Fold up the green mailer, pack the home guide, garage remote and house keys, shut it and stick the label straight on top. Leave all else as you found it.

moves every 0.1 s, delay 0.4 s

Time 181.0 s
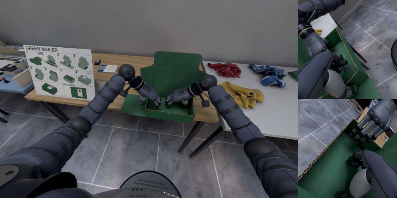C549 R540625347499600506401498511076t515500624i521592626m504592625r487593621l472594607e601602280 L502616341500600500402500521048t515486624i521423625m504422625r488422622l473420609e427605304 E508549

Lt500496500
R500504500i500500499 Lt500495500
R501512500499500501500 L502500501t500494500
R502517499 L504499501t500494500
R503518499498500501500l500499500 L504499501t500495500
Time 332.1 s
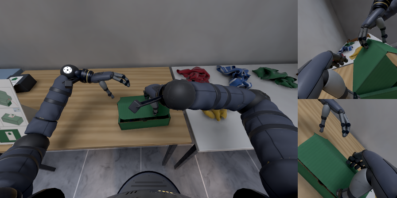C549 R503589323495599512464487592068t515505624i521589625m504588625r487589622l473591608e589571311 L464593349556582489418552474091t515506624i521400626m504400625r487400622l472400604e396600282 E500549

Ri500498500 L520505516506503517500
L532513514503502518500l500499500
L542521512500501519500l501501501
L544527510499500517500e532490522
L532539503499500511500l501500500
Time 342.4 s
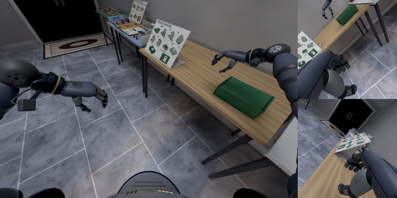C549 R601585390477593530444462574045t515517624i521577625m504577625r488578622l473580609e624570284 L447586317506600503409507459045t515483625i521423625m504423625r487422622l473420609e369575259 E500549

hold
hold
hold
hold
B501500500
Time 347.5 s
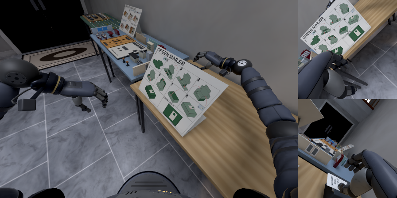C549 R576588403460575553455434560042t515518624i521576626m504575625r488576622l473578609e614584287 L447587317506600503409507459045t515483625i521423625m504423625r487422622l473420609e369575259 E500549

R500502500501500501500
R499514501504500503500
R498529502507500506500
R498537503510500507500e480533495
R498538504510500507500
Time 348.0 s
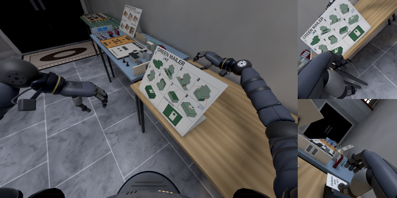C549 R576588403460574553455433560042t515518624i521576625m504575625r488576622l473578609e614585287 L447586317506600503409507459045t515483625i521423625m504423625r487422622l473420609e369575259 E500549

R496535506510500507500
R493532509510500507500
R489521513507501505500
R486507517
R486499519
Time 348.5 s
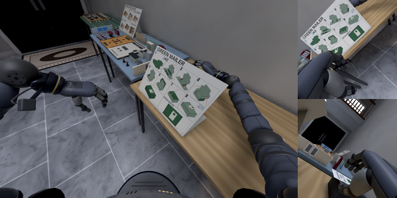C549 R575604404452561563464421549042t515518624i521576625m504575625r488576622l473578609e606597286 L447586317506600503409507459045t515483625i521423625m504423625r487422622l473420609e369575259 E500549

R487499517
R492500511
hold
hold
Rt500504500i500496500m500496500r500495500l500497500
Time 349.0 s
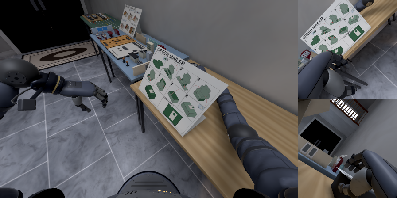C549 R568610413449552568469415542042t515518624i521576625m504575625r488576622l473578609e591601293 L447586317506600503409507459045t515483625i521423625m504423625r487422622l473420609e369575259 E500549

Rt500505500i500495500m500495500l500496500
Rt500505500m500495500r500494500l500496500
Rt500504500i500495500m500495500r500494500l500496500
Rt500504500i500495500m500495500r500494500l500496500
Rt500504500i500495500m500495500r500494500l500495500
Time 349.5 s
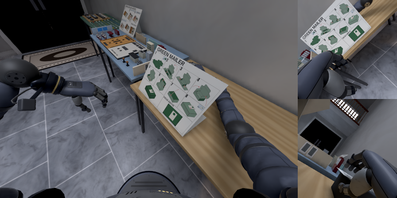C549 R567610414449553568469415542039t515520624i521574625m504573625r488574622l473577609e589599296 L447586317506600503409507459045t515483625i521423625m504423625r487422622l473420609e369575259 E500549

Rt500504500i500495500m500495500r500494500l500495500
Rt500504500i500495500m500495500r500494500l500495500
Rt500504500i500495500m500495500r500494500l500495500
Rt500504500i500495500m500495500r500494500l500495500
Rt500504500i500495500m500495500r500494500l500495500
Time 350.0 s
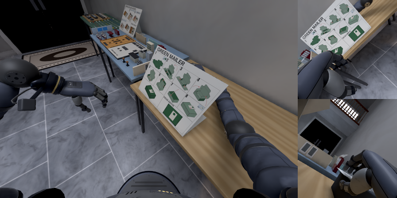C549 R567610414449553568469415543025t515526624i521566625m504566625r488565622l472570609e589599296 L447586317506600503409507459045t515483625i521423625m504423625r487422622l473420609e369575259 E500549

Rt500505500i500495500m500495500r500494500l500494500
Rt500505500i500495500m500495500r500494500l500494500
Rt500505500i500495500m500495500r500499499l500494500
Rt499505500i500494500m500500499r500500499l500494500
Rt499505500m500501499
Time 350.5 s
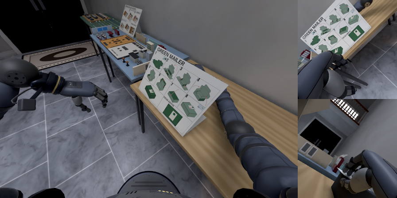C549 R567610414449553568469415543011t515532624i521559625m504558625r488556622l472562609e589599296 L447586317506600503409507459045t515483625i521423625m504423625r487422622l473420609e369575259 E500549

Rt499506500i500499499
Rt500502499i500496499l501497500
Rt500507497i499492497m500498499r500499500l500496500
Rt501511496i499488496m500496499r500498499
Rt501514495i499488496m500496499
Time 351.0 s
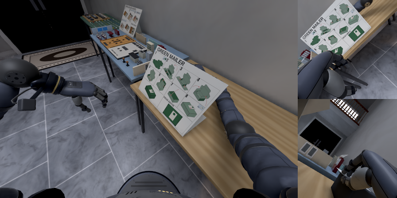C549 R567610414449553568469415542003t515537625i521554627m504556625r487554622l472554609e589599296 L447586317506600503409507459045t515483625i521423625m504423625r487422622l473420609e369575260 E500549

Ri499488496r501497499
R500502500
R500499500t501511496
R499496499
R499494498
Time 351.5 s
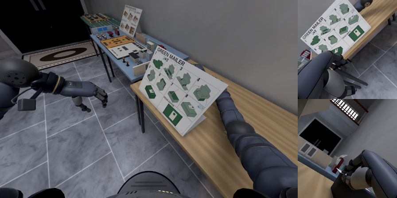C549 R567610415449552568469415542000t515541624i522553626m504555625r487554621l472550609e589599296 L447586317506600503409507459045t515483625i521423625m504423625r487422622l473420609e369575260 E500549

R500490496t502512496m500497499l501499500
R500479492
R499469488e520500487
R498465488503499502500e518499488
R498465490505499504500
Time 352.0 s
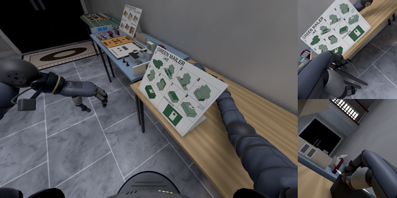C549 R567608414450553568469415543000t515541624i521552626m504554625r488553622l472550609e590600295 L447586317506600503409507459045t515483625i521423625m504423625r487422622l473420609e369575259 E500549

R498465492506500505500
R499467493507500505500
R499480495
R500492498
hold
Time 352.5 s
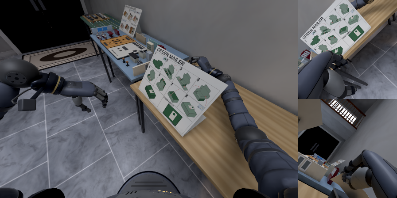C549 R566591409447548570471412538000t515541624i521552626m504553625r488553621l473549609e597600290 L447586317506600503409507459045t515483625i521423625m504423625r487422622l473420609e369575259 E500549

hold
hold
hold
R511491492495500497500
R523483485490500493500
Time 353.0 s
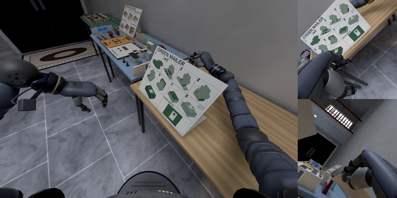C549 R566584407446543572474409534000t515541624i521552626m504553625r488553621l473549609e598601289 L447586317506600503409507459045t515483625i521423625m504423625r487422622l473420609e369575259 E500549

R530478480488500490500
R529480479487499490500
R528479481487499490500e536459487
R525481483488499491500e528462489
R517488489492500495500
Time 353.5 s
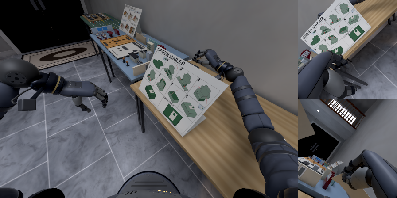C549 R572580403449552568469415542000t515541624i521552626m504553625r488553621l473549609e606596286 L447587317506600503409507459045t515483625i521423625m504423625r487422622l473420609e369575259 E500549

R506496495
hold
hold
hold
hold
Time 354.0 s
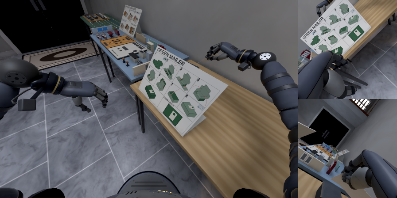C549 R584572395457571556457429556000t515541624i521552626m504553625r488553621l473549609e622578281 L447586317506600503409507459045t515483625i521423625m504423625r487422622l473420609e369575260 E500549

B496500498
B486500494
Rt503511496i499489496r500497499 B471500487
B457501480
R501496495 B447501475
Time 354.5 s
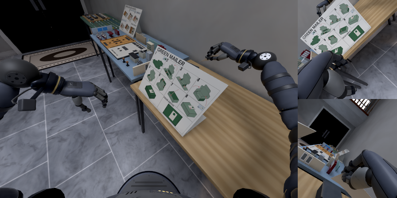C549 R584572395457571556457429556000t515541624i521552626m504553625r488553621l473549609e622578280 L447586317506600503409507459045t515483625i521423625m504423625r487422622l473420609e369575259 E500549

R502497497 B442501474
L500500500 B442501475
B447501476
B456501480
B469501486
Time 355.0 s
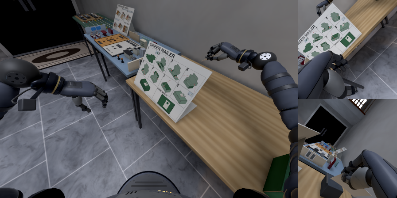C549 R584572395457571556457429556000t516541624i522551626m504552624r488552621l473549609e622578285 L447586317506600503409507459045t515483625i521423625m504423625r487422622l473420609e369575262 E500549

R499502503 B484500493
B496500496
B501500490
B501500479
R502499498 B500500468
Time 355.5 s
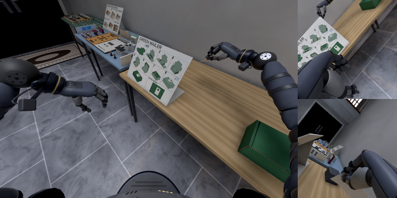C548 R584572395457570557458429556000t516541624i522551626m504552624r488552621l473549609e622578283 L447586317506600504409507459045t515483625i521423625m504423625r487422622l473420609e369575261 E500549

R503499497 B500500458
B500500449
R501501500 L501500501 B500500441
L501500501 B500500435
B500500429
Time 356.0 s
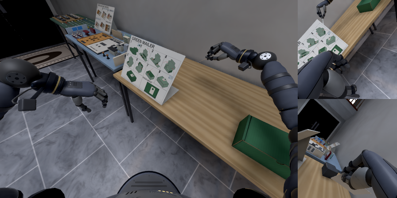C549 R584572395457571556457429556000t516541624i522551626m504552624r488552621l473549609e621578283 L447586317506600503409507459045t515483625i521423625m504423625r487422622l473420609e369575258 E500549

B500500424
R501500500 B500500421
L501500500 B500500419
B500500418
B500500418
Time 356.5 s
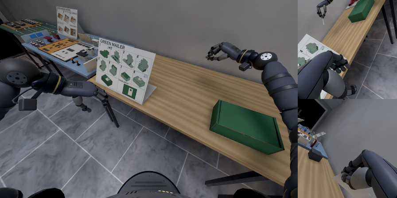C549 R585572394457571556457429556000t516541624i522551626m504552624r488552621l473549609e621578284 L447586317506600503409507459045t515483625i521423625m504423625r487422622l473420609e368575256 E500549

B500500421
B500500424
B500500429
B500500434
R499500500 B500500442
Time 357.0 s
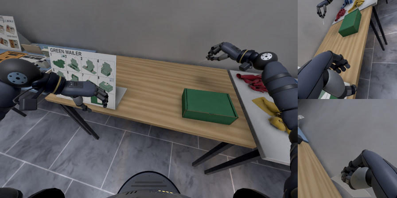C549 R585572394457571556457429556000t516541624i522551626m504552624r488552621l473549609e621578284 L447587317506600503409507459045t515483625i521423625m504423625r487422622l473420609e368575256 E500549

L499500500 B500500449
B500500458
B500500468
R498500500 L499500499 B500500478
B500500488
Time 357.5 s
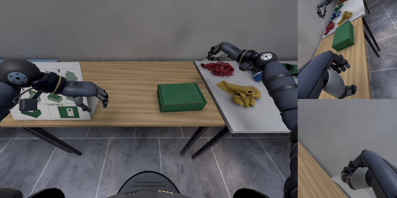C549 R585572394457571556457429556000t516541624i522551626m504552624r488552621l473549609e621578282 L447586317506600503409507459045t515483625i521423625m504423625r487422622l473420609e369575258 E500549

R498499501 L498500499
hold
hold
hold
hold
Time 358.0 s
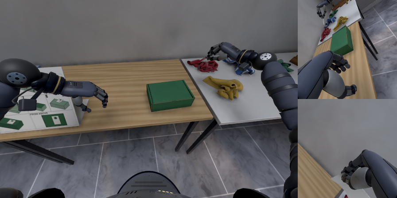C549 R584572394457571556457429556000t516541624i522551626m504552624r488552621l473549609e622578280 L447586317506600503409507459045t515483625i521423625m504423625r487422622l473420609e369575259 E500549

R488502492501493504500 L514502515501501499500t500491500i500508500m500508500r500509500l500509500
R475505485502486508500 L528503531501501497500t500488500i500512500m500512500r500513500l500512500
R470508484502484509500 L536504539501501496500t500488500i500512500m500512500r500513500l500512500
R471508484502483509500t501511497m500498499r500497498 L536504539502501496500t500489500i500512500m500512500r500513499l500512500
R470506481503483510500 L535503536502502496500t500497499i500502500m500501500r500506499l500506500
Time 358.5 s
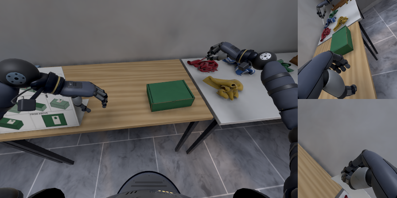C549 R584572394456570556457429556000t516541624i522551626m504552624r488552621l473549609e622578281 L447587317506600503409507459045t515483625i521423625m504423625r487422622l473420609e369575259 E500549

R469505481503483510500 L534503536502502496500t501485495i499508497m500504498r500505500l500506500
R469506482502483510500 L534504537502501497500t500496500i500504500m500504500r500502500
R469507483502483510500e484513508 L534504538502501497500t499499501i500503500m500505500
R469507483502483509500 L534504538502501496500t499503502i500501501
R469506483502483509500 L534504537503501496500t501492498i500504499m500503499
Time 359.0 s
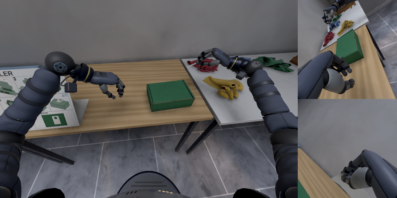C549 R567575384430558542456419539000t516540625i522551626m504552624r487551621l473549609e616588282 L466588337514599505408514462015t515468624i521438625m504438625r487440621l472437609e385585281 E500549

R469507483502483509500 L534504537503501496500t502479492i499511497m501506498
R469507483502483509500 L532503535502501496500t500497499i500501500m500501500
R469508482502484510500 L520502522t499507502i500497501m500498501
R471510479502484509500e472517506 L507501508501500499500
R481518471502488506500t501512496r501499500
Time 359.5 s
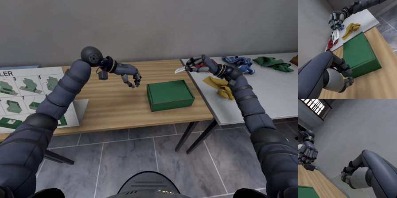C549 R550578374412543519461411523000t516540625i522551626m504552624r487551620l473549609e607596286 L484591357519598507409521465002t516460623i521444625m504443625r487442621l472440609e403588297 E500549

R493524466501493504500
R501518476500497502500
R502507491500498501500
hold
hold
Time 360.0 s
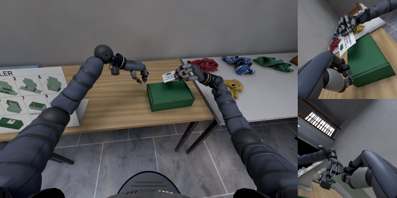C549 R537584361405530496470405510000t516540625i522551626m504552624r488552621l473549609e595604288 L492591365522597508409524466006t515463624i521443625m504443625r487442621l472440609e413587303 E500549

hold
hold
R501500500 L501499499
hold
hold
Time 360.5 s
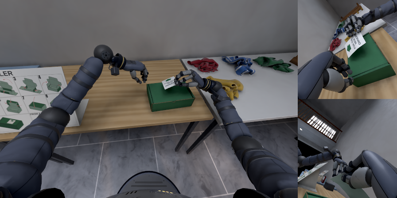C549 R537587356404528494471405509000t516540625i522551626m504552624r488552621l473549609e595608283 L491591365522597508409524466006t515463624i521443625m504443625r487442621l472440609e412588303 E500549

hold
R500506501502500500500 L513502503501504498500
R500513502503499500500 L525505507501507496500
R500516503503498501500 L531507509501508496500
R500516502503498501500 L531507509501508496500
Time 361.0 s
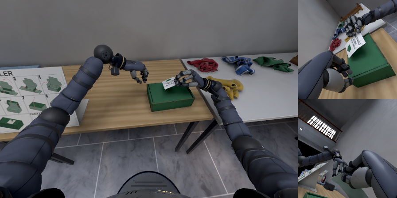C549 R537587357404528494471405509000t516540625i522551626m504552624r488552621l473549609e595608284 L491591365522597508409524466006t515463624i521443625m504443625r487442621l472440609e412587303 E500549

R500514500 L530507507501507497500
R502511498 L530507505501506497500
R504510498 L530509504501504498500
R505510498 L530511503
R504510499 L530512502
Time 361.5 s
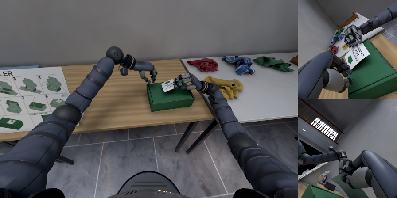C549 R537594357404527493472404504000t516540625i522551626m504552624r488552621l473549609e592608285 L505594368529595507407530478006t515463624i521443625m504443625r487442621l472440609e422588306 E500549

R504510499 L528512501
L517507501
hold
hold
hold
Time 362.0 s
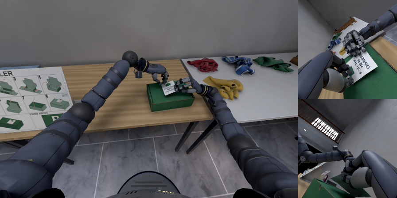C549 R539600357404528493472404504000t516540625i522551626m504552624r488552621l473549609e592609285 L521599370532595506407532483006t515463624i521443625m504443625r487442621l472440609e434589309 E500549

R500500500
hold
R500500500500499500500 L502503499
R500500500500498500500 L504508498
R501501501 L505511498
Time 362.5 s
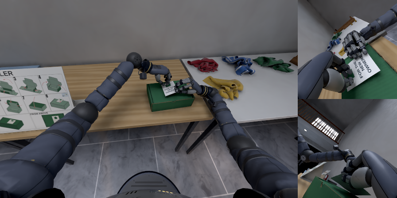C549 R539601357404528493472404504000t516540625i522551626m504552624r488552621l473549609e592609285 L524601370532595506407532483006t515463624i521443625m504443625r487442621l472440609e438589310 E500549

R501501503 L503511499
R502500505 L501509499
R503500506 L500508500
R503501505 L499507500
L500508500
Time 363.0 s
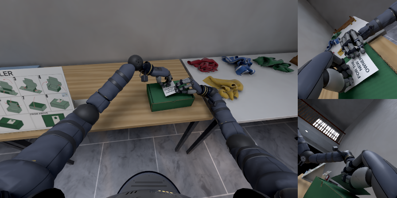C549 R540601357404528492472404504000t516540625i522551626m504552624r488552621l473549609e591609286 L525604370532595506407532483006t515463624i521443625m504443625r487442621l472440609e438590309 E500549

R501501502 L500509500
L500510499499501500500t501503501
L500511499
L501511499t502504502i501501500
Lt502505502i501502500
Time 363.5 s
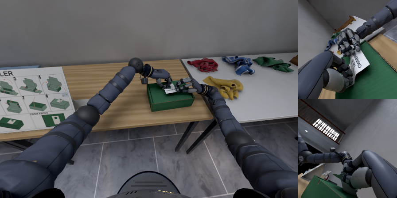C549 R541601359404528492472404504000t516540625i522551626m504552624r488552621l473549609e590607289 L525606370532594507407533483004t514462623i521442625m504443625r487442621l472440609e439592308 E500549

Lt502506502
hold
Lt501507502
Lt502507502i500502499
R499499502t501506498i499495498m500499500 Lt502508503
R499496502t501500500i500501500m500499500r500499500 Li500503500
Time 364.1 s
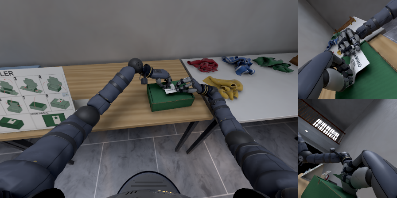C549 R541601359404528492472404503000t516540625i522551626m504552624r488552621l473549609e590607289 L525607371533594507407534483004t515461624i521442626m504443625r487442621l472440609e439592308 E500549

R500495501t500498500m500502500r500502500l500502500 Lt502509503i500503500
Rt500498500i500504501m500504500r500504500l500503500 L501512499t502510502
Rt500498499i501508502m500505500r500505500l500505500 Li500502499
Rt499494499i500514500m500509500r500508500l500512500 Lt502511502
R500500500t499491499i500515500r500508500 Lt502512502
R501500498t499491500i499509499m500505501l498510500 Li500499500
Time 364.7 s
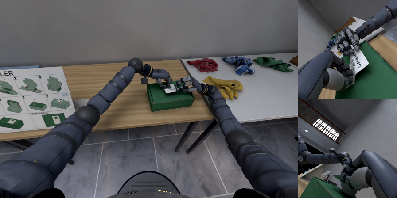C549 R541600359404528492472404503000t516538625i522550626m504552624r488551621l473549609e591607289 L525606370533594507407533483003t515461624i521443626m504443625r487442621l472440609e439592308 E500549

R502501496t498493500i499503499m500502501l500506500e506501495 Lt502513503
R502501495r499501501 Lt502513503i500498500
R501501494 Lt502514503
R502501495i500499500
R503500495t502503500 Lt503515504
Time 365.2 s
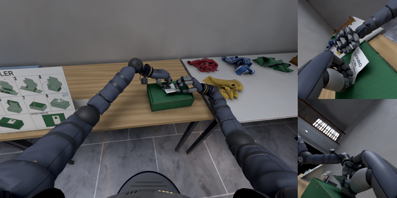C549 R541599359404528492472404503018t516529624i522564626m504562624r488562621l473562609e591607288 L526607370533594507407533483002t515461623i521445625m504443625r487442621l472440609e439592308 E500549

R503500494t503504500
R503500493t505506499 Lt502516504
R503500494t506506499 Lt501517504
R502500495t507507499 Lt499518503
Rt507507499
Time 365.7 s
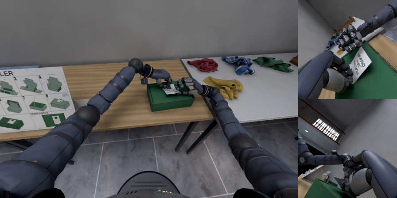C549 R541600356404528492472404503024t511524624i521563625m504562625r487563622l473565609e593609285 L526607370533594506407533484004t515461623i521443625m504443625r487442621l472440609e439592308 E500549

Rt508508499 Lt496519503
Lt494519503
Rt504505500 Lt493519503
Lt493520503
Lt494520503
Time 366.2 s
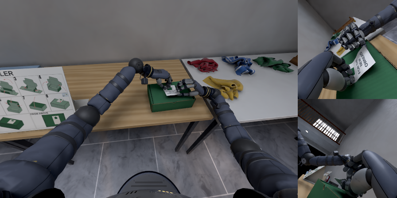C549 R541600353404528492472404503020t513528624i521563625m504562625r487563622l473565609e595610282 L526607370533594506407534483003t520461624i521443625m504443625r487442621l472440609e439592308 E500549

Rt501501500 Lt494520503
Lt493520503
R501501503t498500500i500495500m500495500r500494500l500495500
R500502505t498499500 Lt493520503
R500504505i500495500m500495500r500494500l500495500 Lt493520503
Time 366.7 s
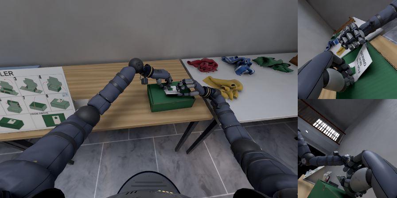C549 R542599353404528492472404503015t518533624i521563625m504562625r487563622l473565609e595610282 L526606370533594506407533484005t517462624i521443625m504443625r487442621l472440609e439592309 E500549

R500505505i500494500m500495500r500494499l500495500
R499504504i500495500m500495500r500494500l500495500
Rt499500500i500494500m500495500l500494500 Lt493520502
R501502503t499501500i500498500m500500499r500496500l500494500
R503502504500499500500t500506498i500497498m500500499
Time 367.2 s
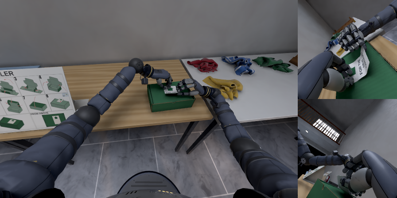C548 R542600354404528492472404503011t516532624i521558626m504558625r487557622l473560609e594610284 L526606370533594506407534484005t516463624i521443625m504443625r487442621l472440609e439592309 E500549

R504501505500498500500t501512497i500496498m500500499
R505500506t501517495i499493497m500496499r500501500l500501500 Lt493520502
R506500506500498500500
R506499505
R506498504500499500500i500496499m500498500 L498512502t493521502
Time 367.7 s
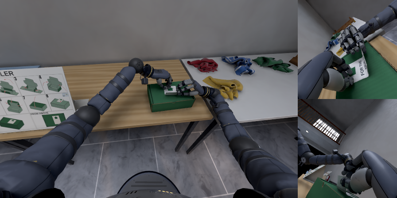C548 R542601355404528491472404503005t515532624i521551625m504554624r487550622l472552610e593609285 L526606370533594506407534484005t516463624i521443625m504443625r487442621l472440609e439592309 E500549

hold
Rt502512496
Ri500495498m500498499
Rt502512496
Ri499495498
